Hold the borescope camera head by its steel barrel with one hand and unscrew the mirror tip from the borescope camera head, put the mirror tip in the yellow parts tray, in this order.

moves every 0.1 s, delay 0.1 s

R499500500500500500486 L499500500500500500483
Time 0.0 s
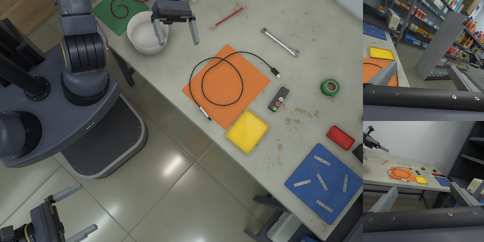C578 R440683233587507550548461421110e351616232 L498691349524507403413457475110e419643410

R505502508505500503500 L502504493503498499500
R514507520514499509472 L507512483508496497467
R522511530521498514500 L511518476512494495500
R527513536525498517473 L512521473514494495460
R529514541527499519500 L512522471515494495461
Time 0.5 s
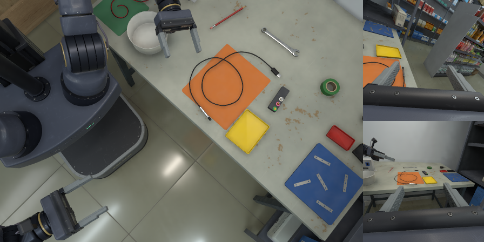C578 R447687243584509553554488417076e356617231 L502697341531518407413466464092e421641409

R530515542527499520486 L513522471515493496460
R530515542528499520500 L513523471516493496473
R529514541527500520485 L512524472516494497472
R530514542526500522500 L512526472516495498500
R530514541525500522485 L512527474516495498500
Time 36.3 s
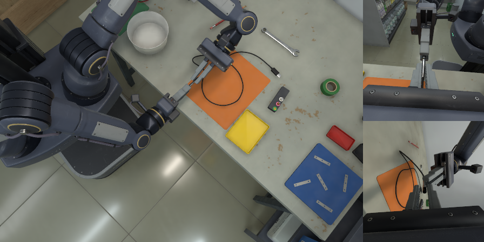C578 R504714322567521572527404503016e418640285 L509714327439545434426499568007e481650392

R499499500536510536500
R499500501537511537500
R499499500535511536500e500502480
R498499500536511537500
R498499500536511536500e500503481
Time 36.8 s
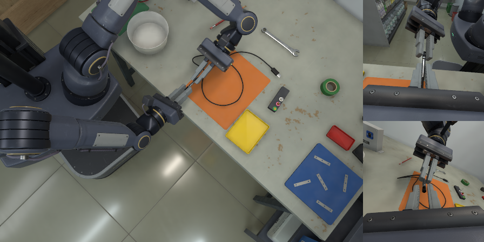C578 R504714322566521572573462444016e418639273 L509714327439545434427499568007e481650392

R499499500537511537500
R499499500536511536500
R498499500535511536500e500505482
R498499500536511537500
R499499500536511536500
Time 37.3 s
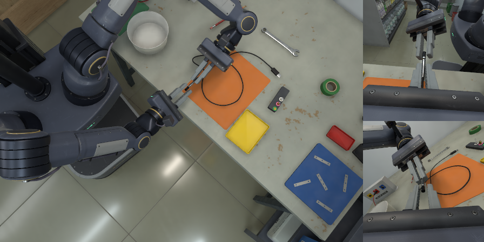C578 R504714322567521572553555435016e418641261 L509714327439545434427499568007e481650392

R499500500537511537500e500509482
R498499500536510536500
R498499500536511536500
R499499500536511537500e500510483
R499499500528508529500
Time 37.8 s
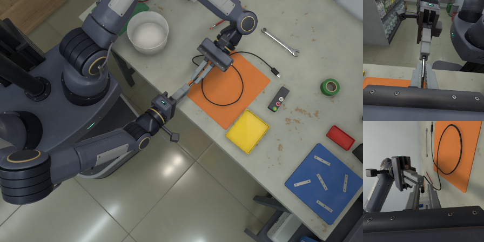C578 R504714322567521572484598487016e418646250 L509714327439545434426499568007e481650392

R499499500514504514500
hold
hold
R498499500499500499484
hold
R499499500500500500500
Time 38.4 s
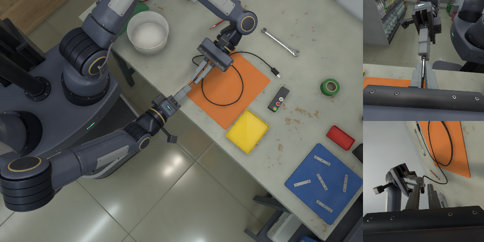C578 R504714322566521572464593506016e418648247 L509714327439545434427499568007e481650392

hold
hold
hold
R498500500491497491500
R498500500476493476500
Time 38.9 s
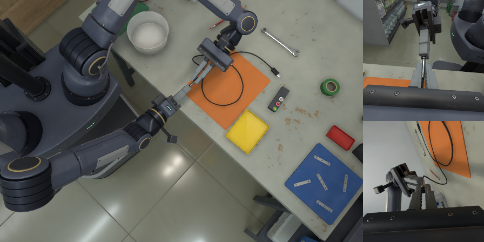C578 R504714322566521572466594505007e418648247 L509714327439545434426499568007e481650392

R498500500466490466500
R498499500463489463500e501489522
R498499500463489463500
R498499500462489462500
R498499500462489462500e501492522
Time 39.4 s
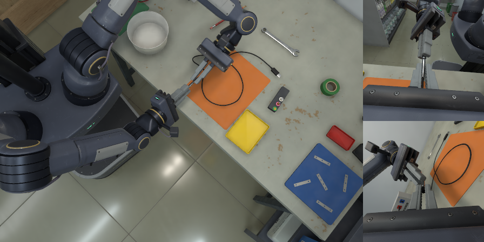C578 R504714322567521572532579447007e418643256 L509714327439545435427499568007e481650392

R498500500462488462500
R497500500462488463500
R497500499462489462500e501495522
R497499499462489462500
R497499499463489463500
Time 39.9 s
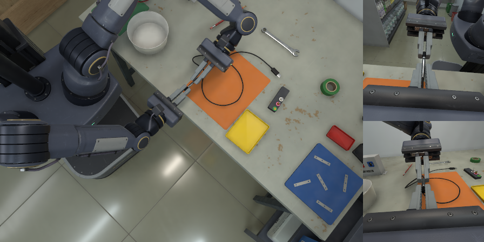C578 R504714322567520572574489434007e418640267 L509714327439545435427499568007e481650392

R497500499463489463500e501499522
R498499500463488463500
R499499501472491471500
R499499500486496485500
hold
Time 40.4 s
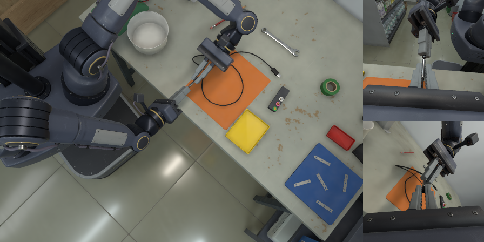C578 R503714321566521572552418475007e418639277 L509714327439545434426499568007e481650392

hold
R497498498
R494497496501500501500
R492497493505501505500
R492497491510503510500e497496493 L499500499500499500500
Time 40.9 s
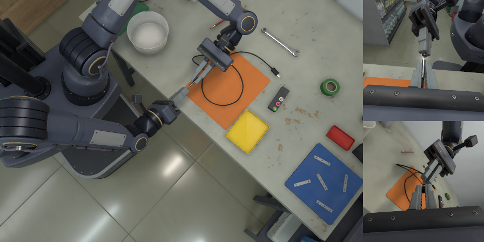C578 R502713320566521572553419475007e417638277 L509714327439545434427499568007e481650392

R500498486510507512500 L500502495501493499500
R510500482507510511500 L501505491501486498500
R520502482506511511500 L502507490502483498500
R527504484506512512500 L503507489502482498500
R530504485507513512500 L503507489502482498500e487487501
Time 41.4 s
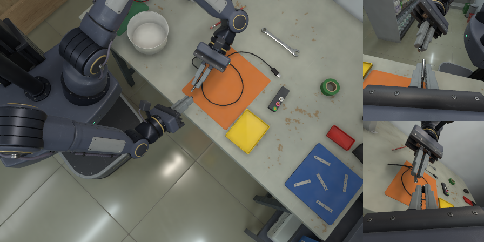C578 R508714312572526564563437454007e417637273 L511717323455547425414499551007e478647394

R529504486507513511500 L503507490502482499500
R528505486507513511500 L503507490503482499500
R528504486508513510500 L503506490503483499500
R528504487508513510500e509513502 L502506491502483499500
R528504487508514509500 L502507492502483499500
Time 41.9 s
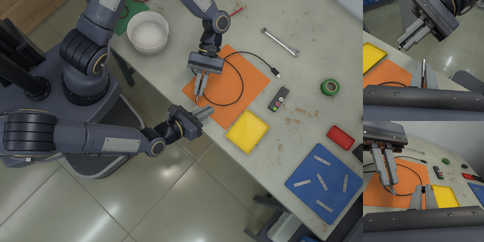C578 R525717305579534550561459432007e420642272 L513721318482552416402499521007e471640394

R529504487508514509500 L503508492503483499500
R528504486508514509500 L503508492503483499500
R527504486509514509500 L503508492503482500500
R527505487509514508500 L503507493502482500500
R525506488508513507500 L502507494502484500500
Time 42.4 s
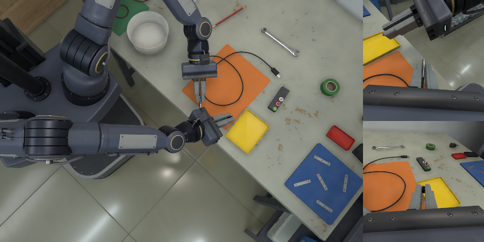C578 R541720298583543535546481413007e425651271 L516726313510556418401500487007e466637395

R523507488508512506500 L502508495502485500500
R523511489508513506500 L502508495502484500500
R522515490508512506500 L502508496503483500500
R515519495505508504500 L502509497503483501500
R506522499502504501500 L502510498502483501500
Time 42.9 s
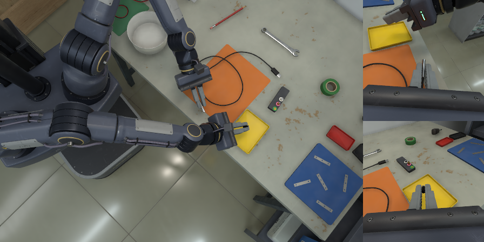C578 R555726292584549523527499404007e431667282 L517731310534560427409500458007e464643401

R501516500 L501511500502485501500
L501512501502488501500
R498499500 L500508501501492500500
hold
hold
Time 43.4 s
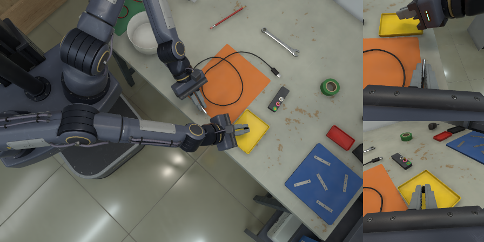C578 R556732292585549521525500403007e433675283 L518736310548562438421500439007e465662411

hold
hold
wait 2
R497499500
hold
hold
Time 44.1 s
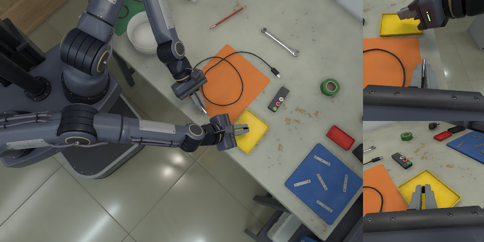C578 R555732292584549521525500403007e433674283 L518736310548562438421500439007e465663411

hold
R499505500 L501502500
R499511500 L502505501
R499513500 L503506502
R498511500 L503505502
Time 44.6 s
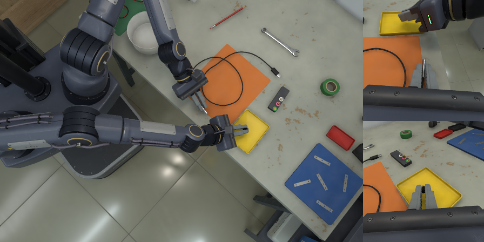C578 R556735292584549521525500403007e433676282 L519738311548562438421500439007e466664411

R498509500 L502505502
R498507500 L501504502
L500501501
hold
hold
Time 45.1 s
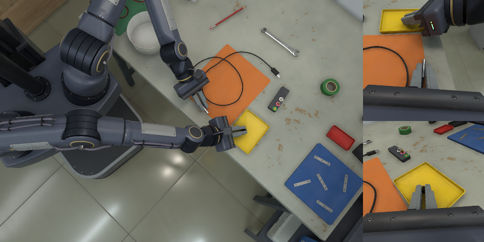C578 R556739292585549521525500403007e434680281 L520740311548562438421500439007e466667412

R499499500500500500512 L500500501501500500512
hold
hold
R498499501
hold
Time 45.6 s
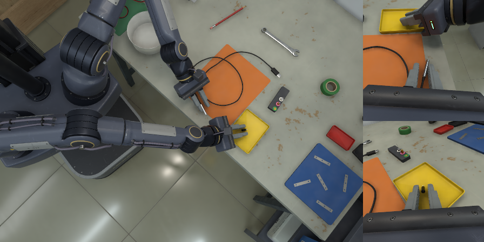C578 R556740292584549521525500403019e434680282 L521740312547562438420500439018e466666411

hold
R498498500 L499498500
R496490499 L498491502
R494481499500500500504 L496482504500500500504
R488474497 L492474508
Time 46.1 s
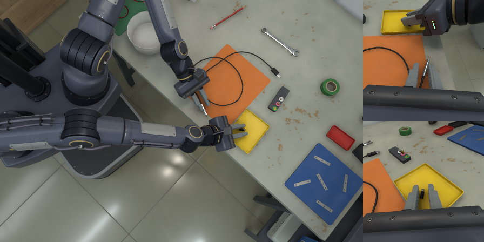C578 R555737292584549521525500403019e433678281 L521738312548563438421500439019e466663411

R482471496500500500513e491459497 L489471513499500500512
R477468494e487454492 L486468517
R474470495500500500521e485456487 L485469519500500500512
R475472495e484461485 L486472518
R479478496e486471489 L487478515
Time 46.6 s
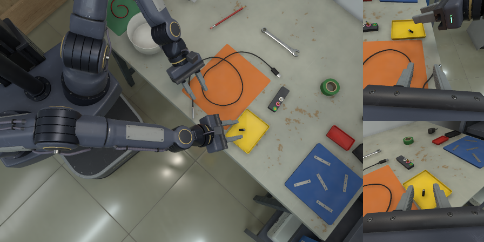C578 R545721289585549521524500403040e428656277 L514722320547563438421500439040e449638404

R487487499e492484495 L492487510
Re498496499
hold
R498500500
hold
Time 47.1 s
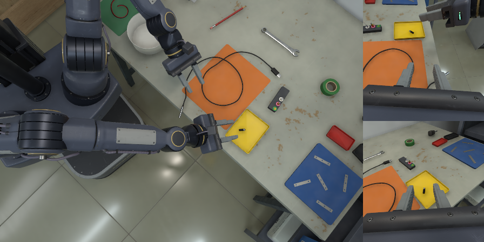C578 R541717288584549521525500403040e424648273 L512718323547563438421500439040e440628397

hold
hold
hold
hold
hold
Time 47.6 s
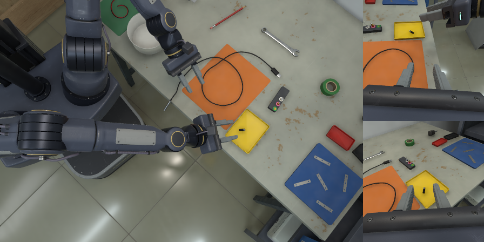C578 R541717288584549521525500403040e424648273 L512718323547563438421500439040e440628397

hold
hold
hold
hold
hold
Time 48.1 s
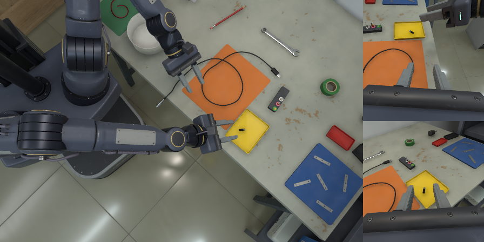C578 R541717288584549521525500403040e424648273 L512718324547563438421500439040e440628397

hold
L493500499501508500488
L487502497502516501500
L484503497502518501500
L484503497502518501500
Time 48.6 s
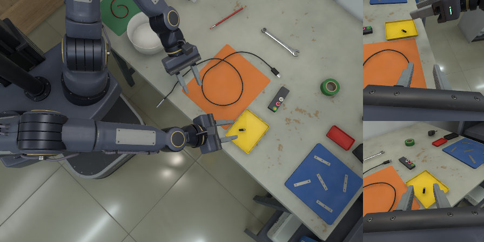C578 R541717288584549521525500403040e424648273 L508719323537564433412500452040e442624393

L485503497502519501500
L485503497503519501500
R499499500 L485503498503519501500
L485503498502519500500
L485503498502518500500
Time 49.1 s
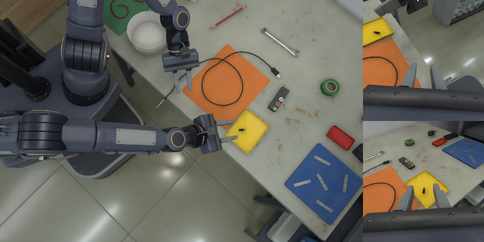C578 R541717288584549521524500403040e424648273 L501721321511568427401500485028e448621387

L485504499503518500500
L485504499503518500500
L485504499502518500500
L486504499502518499500
L486504500503519499500
